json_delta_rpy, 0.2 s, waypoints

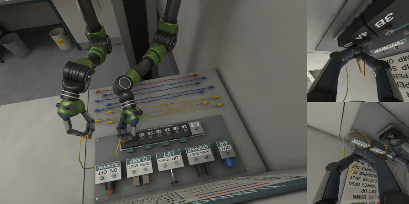R 604 -283 166, 68 15 -72, -46 85 -26, 0, tips 0 -4 142, 12 0 143, -12 12 146. L 623 -146 71, 61 -35 -71, 69 68 26, 0, tips 0 4 142, 12 4 142, -12 -13 146. Base. Camera 813 -20 707, -48 4 -87, 17 98 -5

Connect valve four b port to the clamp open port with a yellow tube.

{"right": {"position": {"x": 0.2, "y": -0.3, "z": -0.2}, "rotation": {"roll": 0.1, "pitch": 0.1, "yaw": 0.3}, "thumb": {"thumb_x": 0.0, "thumb_y": 11.3, "thumb_z": -6.4}, "index": {"index_x": 0.0, "index_y": -4.9, "index_z": -2.8}, "middle": {"middle_x": 0.0, "middle_y": -14.9, "middle_z": -6.0}}, "left": {"position": {"x": -0.6, "y": 0.7, "z": -2.0}, "rotation": {"roll": 0.6, "pitch": 0.6, "yaw": 0.0}, "thumb": {"thumb_x": 0.0, "thumb_y": -29.1, "thumb_z": -21.1}, "index": {"index_x": 0.0, "index_y": 17.1, "index_z": -12.2}, "middle": {"middle_x": 0.0, "middle_y": 33.4, "middle_z": -18.4}}, "base": {"forward": -0.3, "left": -0.6, "turn_left": 0.0}}
